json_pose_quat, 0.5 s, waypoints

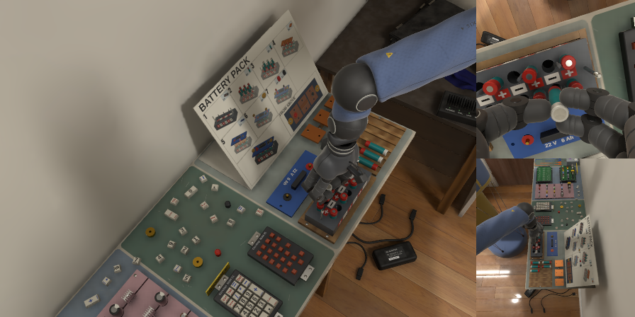R 671 -26 97, -1 9 -100, -15 98 9, 5, tips 0 -15 158, 15 13 160, -15 11 160. Base. Camera 227 318 1092, 53 -15 -83, -40 -91 -9
{"arm": {"position": [0.671, -0.026, 0.097], "rotation": [0.002, 0.077, -0.996, -0.044], "gripper": 0.005, "thumb": [0.000, -0.015, 0.158], "index": [0.015, 0.013, 0.160], "middle": [-0.015, 0.011, 0.160]}, "base": [0.000, 0.000, 0.000]}

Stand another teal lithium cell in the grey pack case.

{"arm": {"position": [0.671, -0.023, 0.094], "gripper": 0.000, "thumb": [0.000, -0.009, 0.155], "index": [0.015, 0.007, 0.157], "middle": [-0.015, 0.008, 0.158]}}
